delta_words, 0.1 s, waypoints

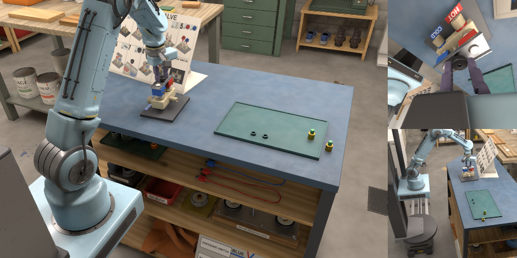R -142 540 1048, 1 100 -1, 76 0 65, 26. Base. Camera 675, -2 59 81, 100 3 0

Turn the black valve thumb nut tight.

R left 4 down 2 away 8 cw 39 close 26 B500500500
